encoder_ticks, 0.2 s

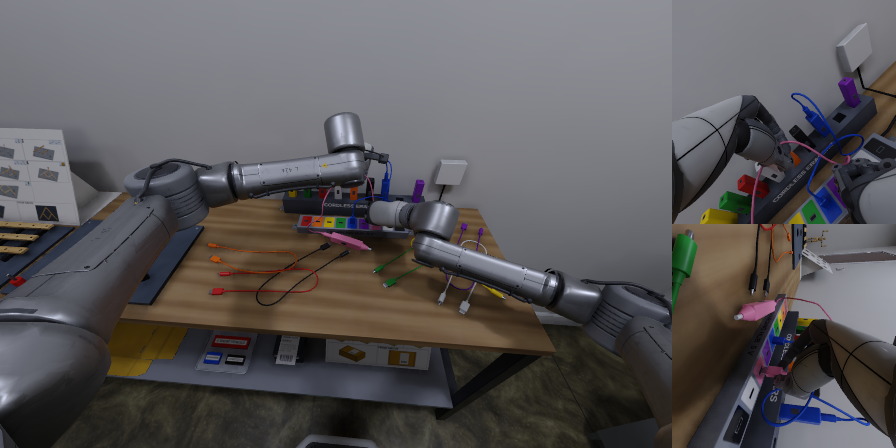R joints 47 46 -61 108 23 -33 -16, 718 -76 66, 79 2 -61, 4 100 8, 3, tips 16 38 134, 18 64 135, 7 49 67, -11 46 60. L joints 77 32 -68 93 40 -70 67, 764 -26 169, 17 -4 -98, -95 26 -17, 0, tips 19 -46 122, 20 -56 124, 7 -48 68, -11 -47 60. Torso joints 652. Base. Head 4 42. Camera 140 5 557, 74 6 -68, 7 -100 0
2581,2572,1357,3280,2310,1670,1864,3,16,38,134,18,64,135,7,49,67,-11,46,60,2921,2410,1269,3105,2498,1256,2808,0,19,-46,122,20,-56,124,7,-48,68,-11,-47,60,652,0,0,2048,2096,2528

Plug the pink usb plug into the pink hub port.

2623,2595,1325,3279,2388,1678,1850,0,20,67,121,22,37,122,7,49,67,-11,46,60,2921,2410,1269,3105,2498,1256,2808,0,21,-62,115,23,-39,114,7,-48,69,-11,-47,60,652,0,0,2048,2096,2528
